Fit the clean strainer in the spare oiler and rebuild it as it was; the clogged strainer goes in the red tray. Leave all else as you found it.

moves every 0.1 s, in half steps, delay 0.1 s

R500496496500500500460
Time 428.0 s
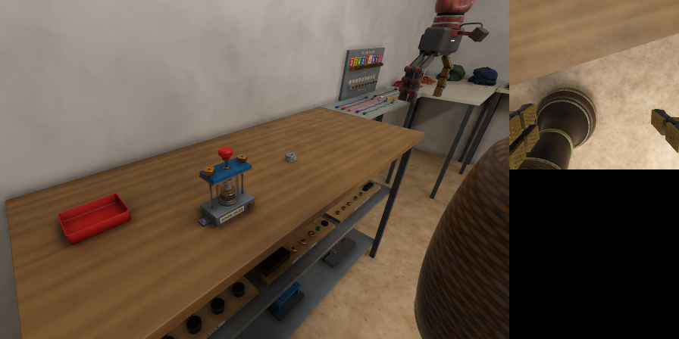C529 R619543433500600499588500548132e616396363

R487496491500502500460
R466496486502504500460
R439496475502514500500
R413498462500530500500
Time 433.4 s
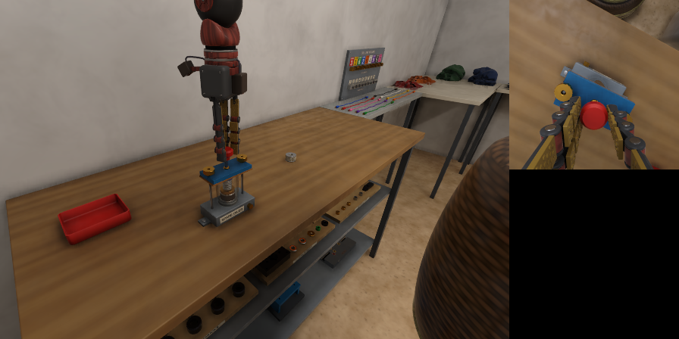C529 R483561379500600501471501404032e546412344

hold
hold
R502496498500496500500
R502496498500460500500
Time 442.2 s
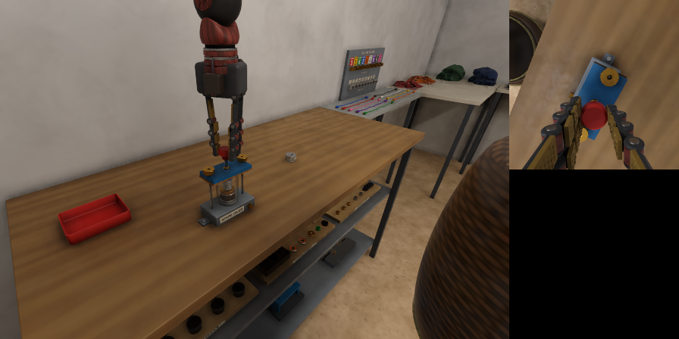C529 R483560379501600499402501519031e546413344

R504496498502380502500
R504496498500382502512
R504496498500420502500
R504496498500468502500
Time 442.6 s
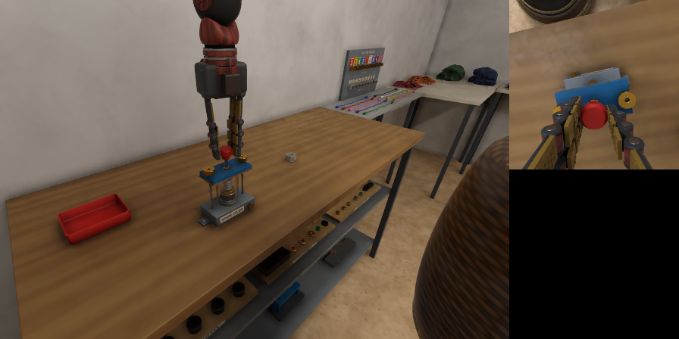C529 R483560379501600500423500436031e546413344

hold
hold
hold
hold
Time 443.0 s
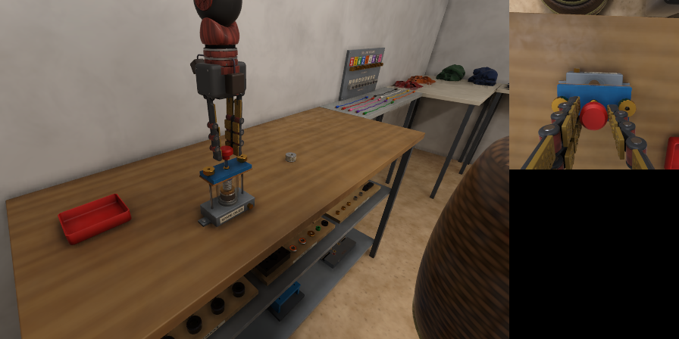C529 R483560379500600500433500425038e546413344

hold
R502498500500504500500
R502498500500542500500
R502496500500588500500
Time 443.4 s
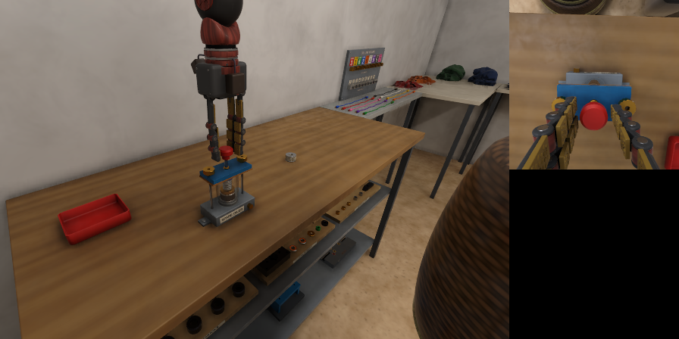C529 R483560379500600500432500426043e546413344

R502494500500612502500
R504496500500618502500
R504496498500620500500
R504496498500620500500
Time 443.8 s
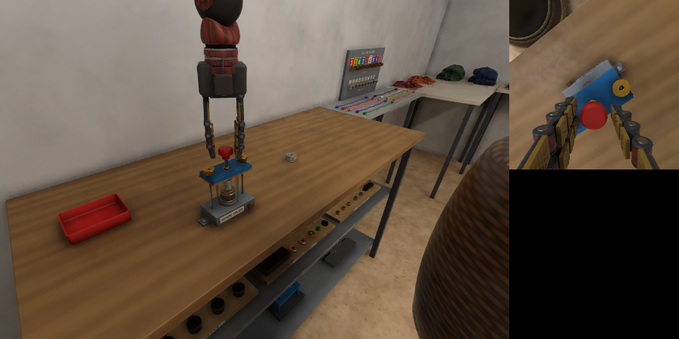C529 R483560379500600500400500493043e547413344

R502496500500618500500
R502496500500618502500
R502496500500620502500
R504496500500620500500
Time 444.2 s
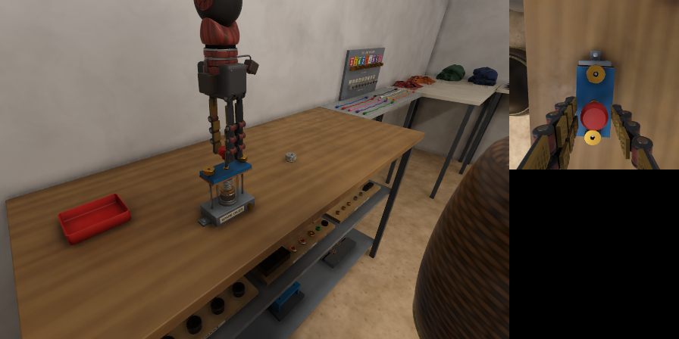C529 R483560379500600500432500574043e546413344

R504496500498618500500
R502498500498618502500
R502496500500620502500
R504496498500620500500
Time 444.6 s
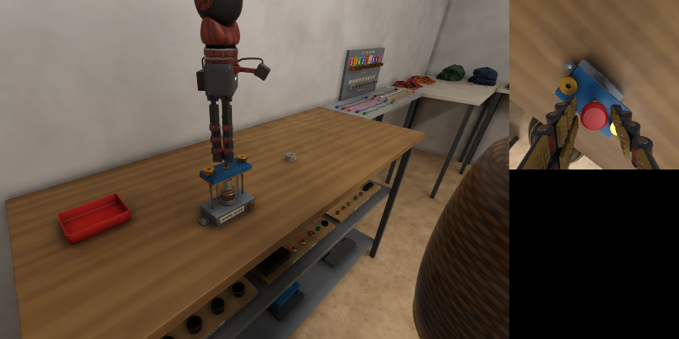C529 R483560379500600500516500599043e547413344

R504496498500618500500
R504496500500618500500
R502496500498620502500
R502496500498620502500
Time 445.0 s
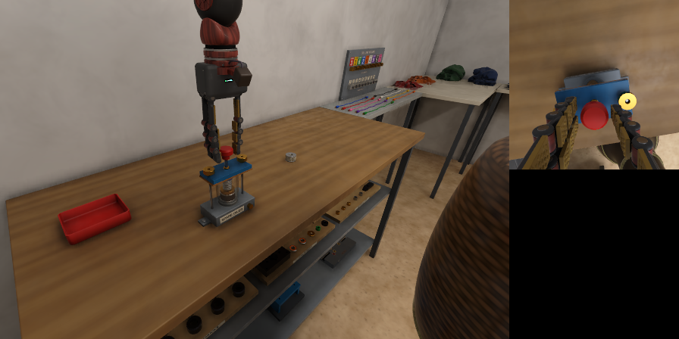C529 R483560379500600500592500539043e547413344

R504496500500618500500
R504496498500616500477
R504498498500580500500
R504496498500532500500
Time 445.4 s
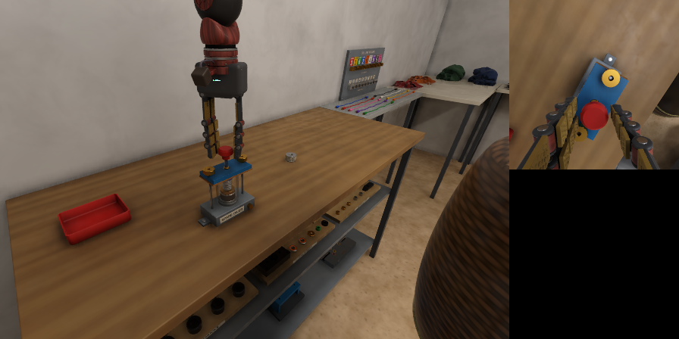C529 R483560379500600500593500463043e547413344

R502496500
R502496500
hold
Re487496508
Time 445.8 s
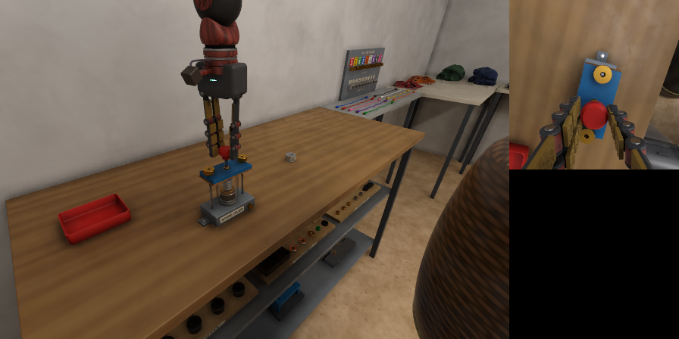C529 R483560379500600500587500450033e546413344

hold
hold
hold
R504496500500496502500
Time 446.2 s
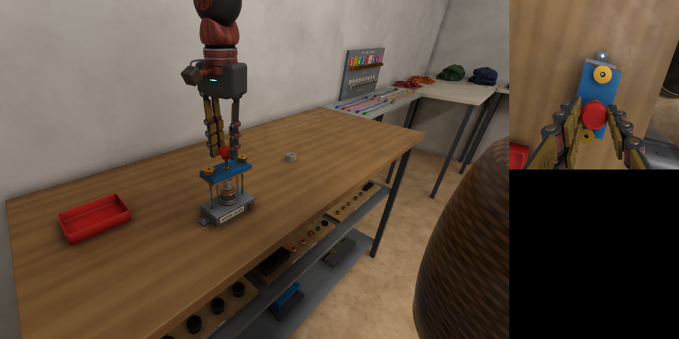C529 R483560379500600500587500451031e546413344

R504496500500460502500
R502496500500412500500
R502496500500388500500
R502496500500382500500
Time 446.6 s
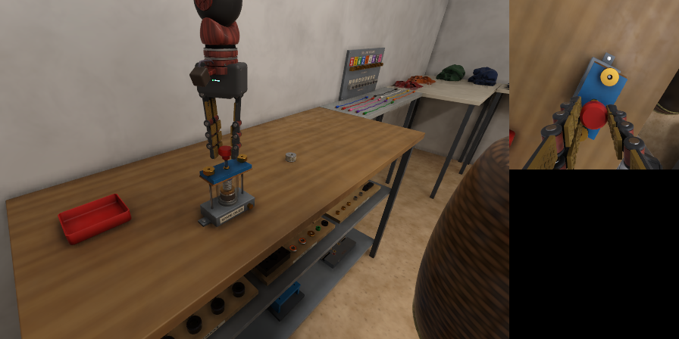C529 R483560379500600500598500481031e546413344

R502496500500380500500
R502496500500380500500
R502496500500382500500
R502496500500382500500
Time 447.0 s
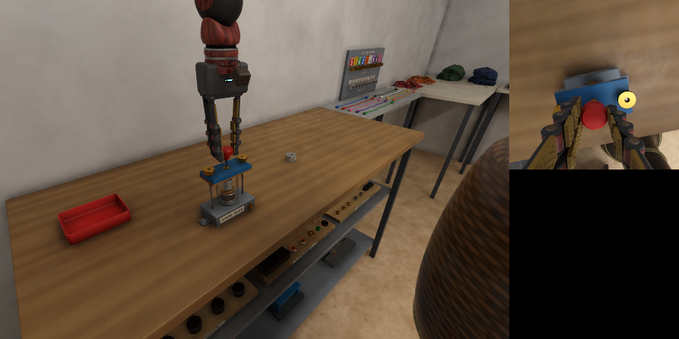C529 R483560379500600500576500565031e546413344

R502496498502380500500
R502496498502380500500
R502496498502380500500
R502496498502380500500
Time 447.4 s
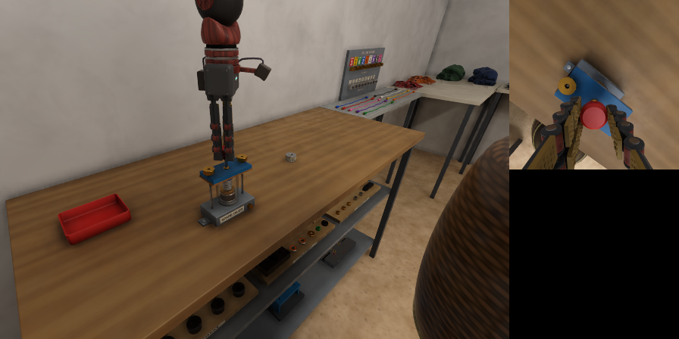C529 R483560379500600500497500600031e546413344

R502496498502382500500
R502496498502382500500
R502496498502380500500
R502496498502380500500
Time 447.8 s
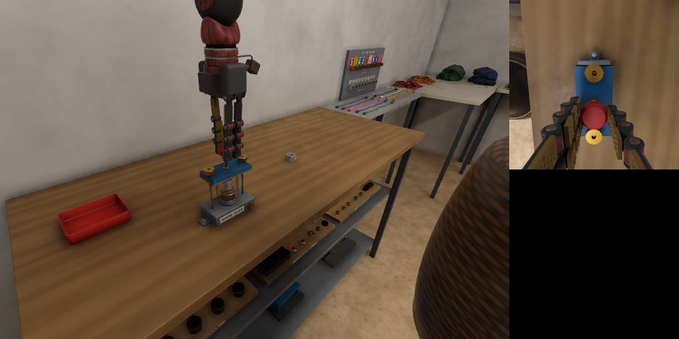C529 R483560380500600500414500551031e546413344

R502496496502380500500
R502496496502380502500
R503496496500380500500
R504496498500384500512
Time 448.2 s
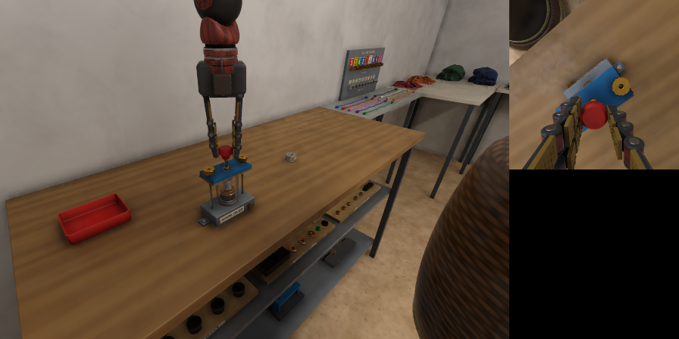C529 R483560380500600500407500464031e546413344

R504496498500422500500
R504496498500468500500
hold
hold
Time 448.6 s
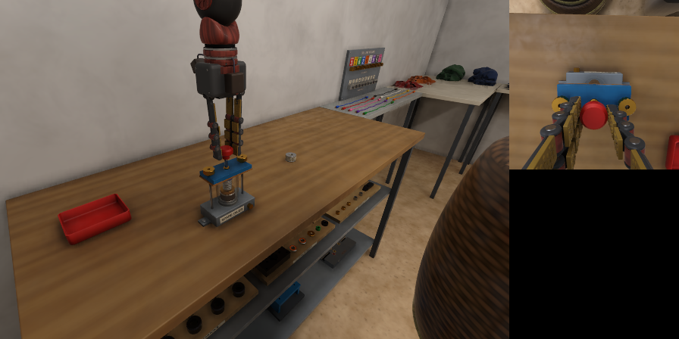C529 R483560379500600500433500426037e546413344

hold
hold
hold
R504496500500550502500
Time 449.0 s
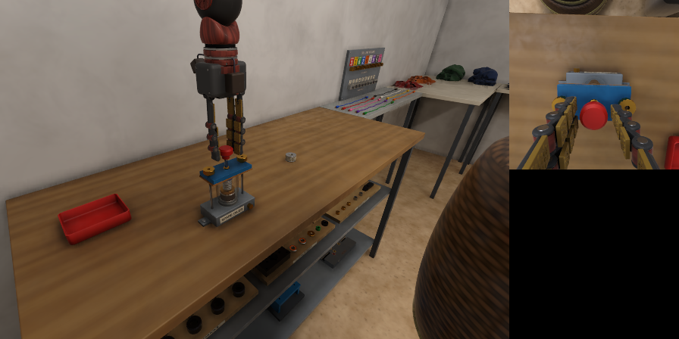C529 R483560379500600500433500426043e546413344

R504496500500600502500
R504496500500618500500
R504496500500620500500
R502498500500620500500
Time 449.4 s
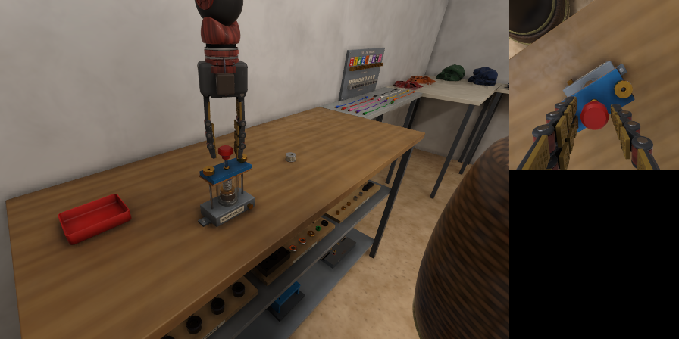C529 R483560379500600500401500487043e546412344

R502498500500618502500
R504496500500618502500
R504496498500620500500
R504496498498620500500
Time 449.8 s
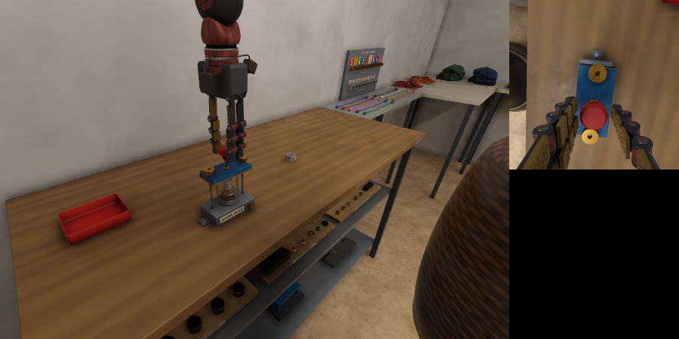C529 R483560380500600500428499569043e547412344

R502496500498618502500
R504496500500618502500
R504496500500620500500
R504496498498620500500
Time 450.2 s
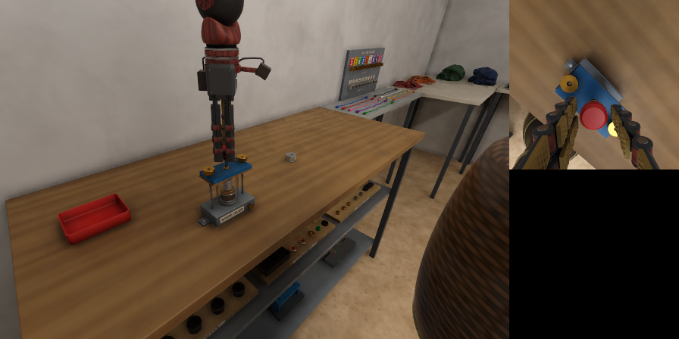C529 R483560379500600500509500600043e547412344

R502496500498620500500
R504496500500618500500
R504496500500618500500
R502496498500620502500
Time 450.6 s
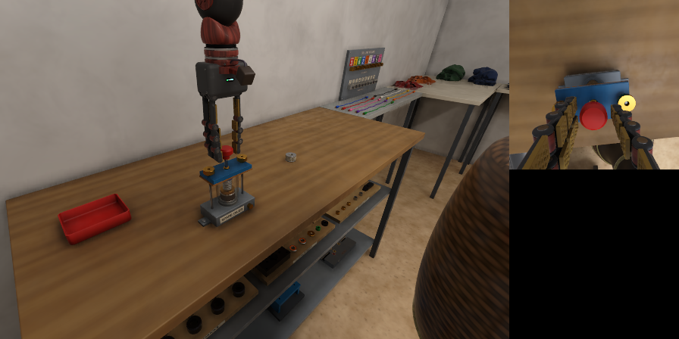C529 R483560379500600500589500545043e546413344

R502496500500620502500
R504496500500618500500
R504496500498610500477
R502498498500570502500
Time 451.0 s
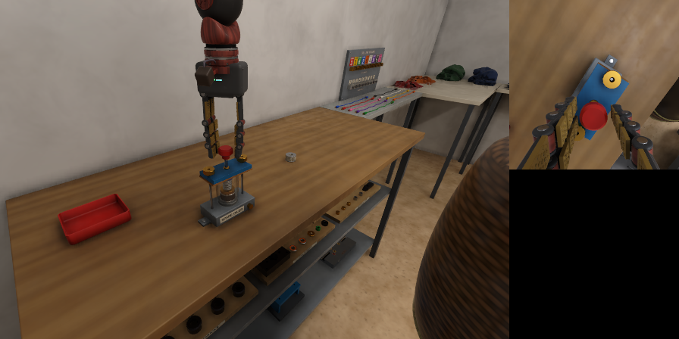C529 R483560379500600500595500470043e547413344

hold
R504496498500504500500
hold
hold
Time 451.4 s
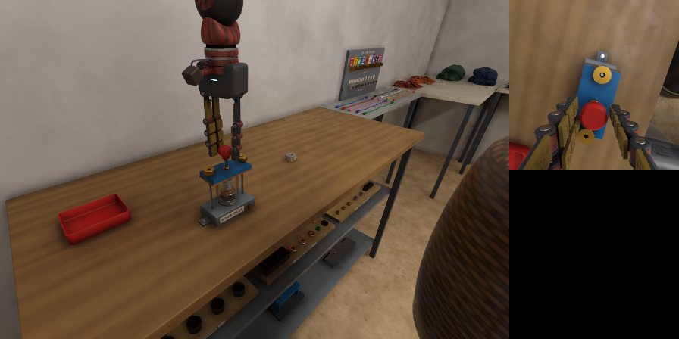C529 R483560379500600500587500450037e547413344

hold
R504496500
hold
hold
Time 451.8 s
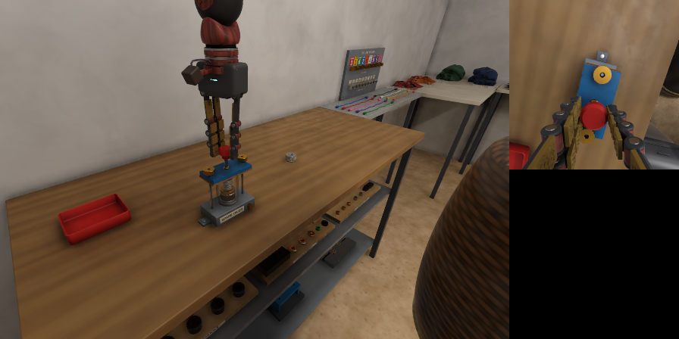C529 R483560379500600500587500450032e547413344

R504496500500490500500
R504496500500450500500
R504496500500406500500
R504496500500384500500
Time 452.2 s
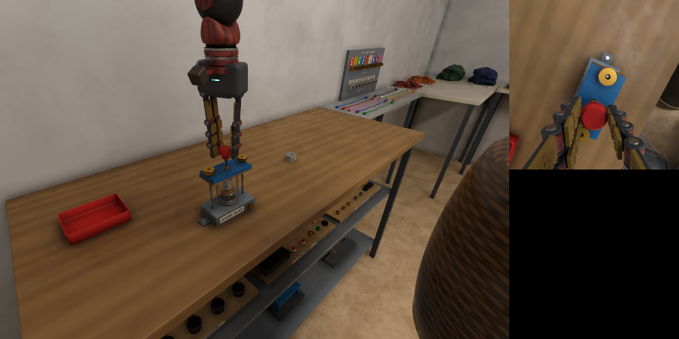C529 R483560379500600500597500474031e547413344

R504494500500380500500
R504494500502382500500
R504494500502382500500
R504494500502380500500
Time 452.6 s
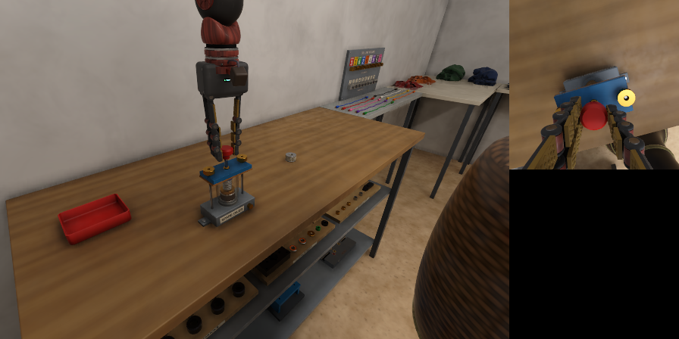C529 R483560379500600500581500559031e547413344

R504494500502380500500
R504494500502380500500
R504492500502380500500
R504492500502380500500
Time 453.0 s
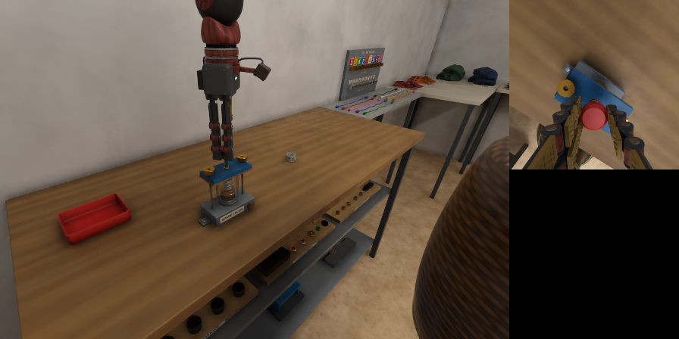C529 R483560379500600500504500600031e547413344

R504492500502382500500
R504492500502382500500
R504492500502380500500
R504492500502380500500
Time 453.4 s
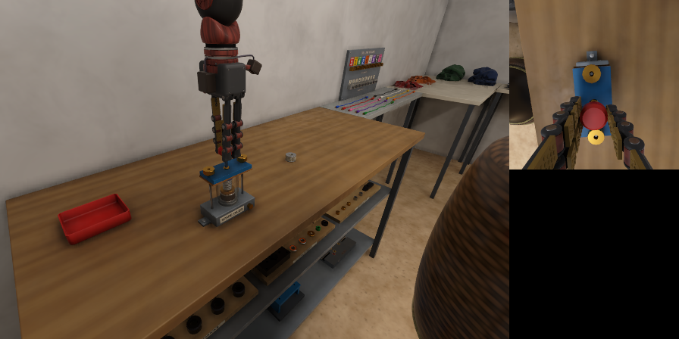C529 R483560379500600499425501566031e547413344

R504492500502380502500
R504490500502380502500
R504490500502380502500
R504490500502380502500
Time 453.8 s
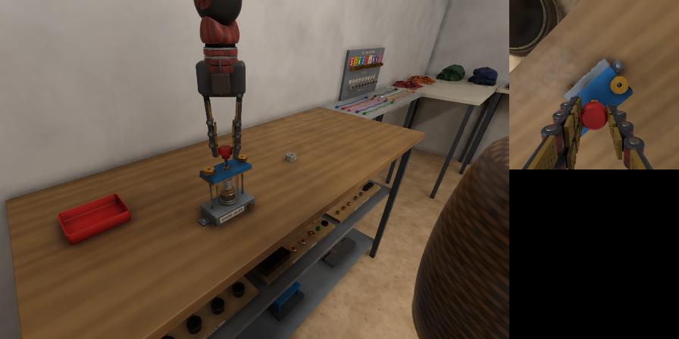C529 R483560379500600499402500482031e547413344

R504490500502388502500
R504492500502430502500
R504498500500476500500
R502498500
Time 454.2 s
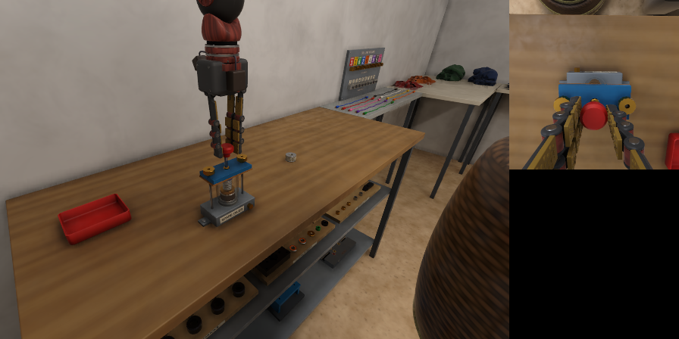C529 R484559379499600501433500426031e547412343

hold
R502496500
R506480501500504500500
R512462503500512500500
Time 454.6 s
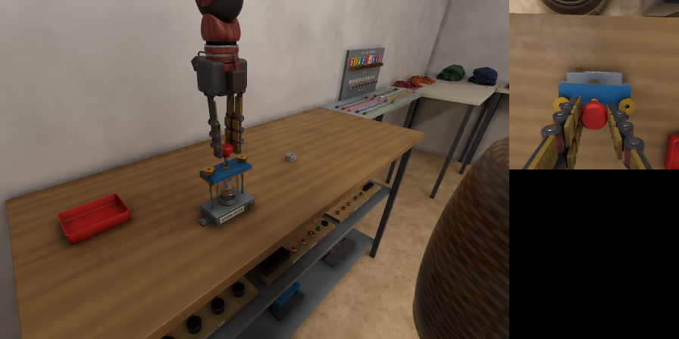C529 R483559379500600500432500426031e547412344

R529460511500536500500
R549472518500564500500
R559494525500586500500
R564512527500600500500
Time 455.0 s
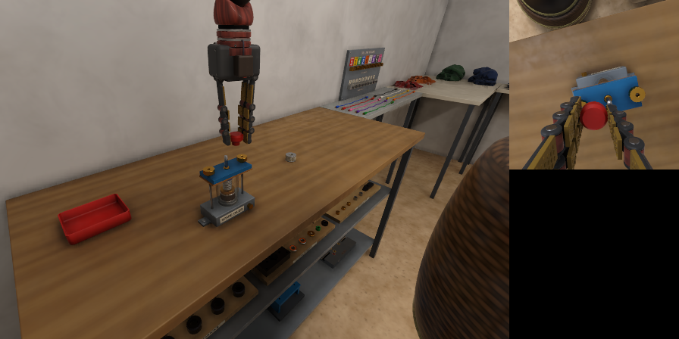C529 R490552383499600500411499454031e553407343

R561528525500604500500
R557536523500604500500
R553544522500604500500
R549550518500604500500
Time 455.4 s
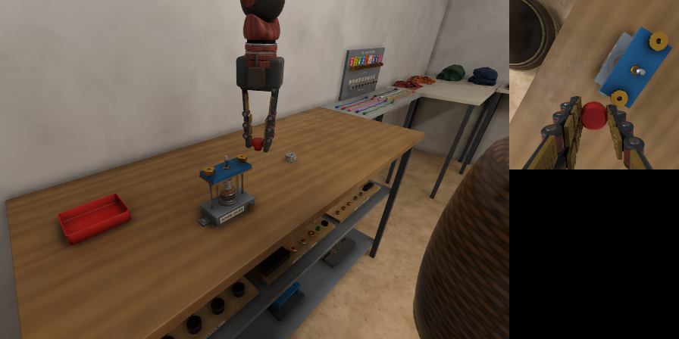C529 R503559388499600500405499530031e557408347

R544554517500604500500
R538556516500604500500
R534560512500604500500
R527564511500604500500
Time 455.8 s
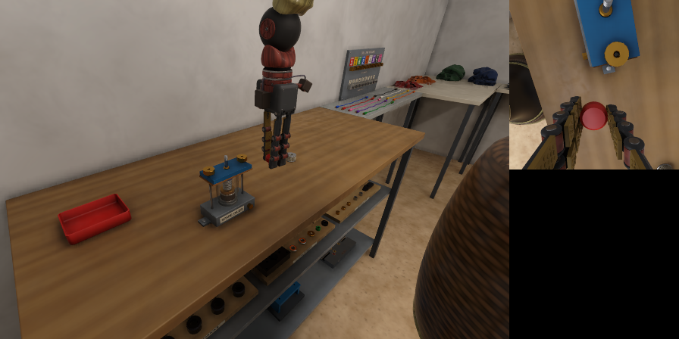C529 R512572392500600499454500589031e557413354

R521566508500604500500
R517566504500600500500
R511566505502586500500
R508566503502566502500
